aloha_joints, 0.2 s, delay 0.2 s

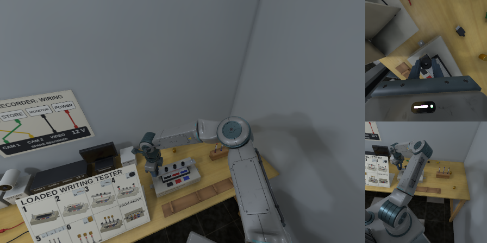R joints -21 65 62 92 117 -63 -4, 355 478 876, 0 0 -100, 97 24 0, 29. Torso joints 548. Base. Camera 3 182 1570, 72 29 -63, 38 -93 0
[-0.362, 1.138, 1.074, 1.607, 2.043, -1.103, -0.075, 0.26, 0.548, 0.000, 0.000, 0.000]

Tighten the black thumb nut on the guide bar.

[-0.413, 1.065, 0.961, 1.612, 2.144, -1.022, 0.723, 0.00, 0.548, 0.000, 0.000, 0.000]
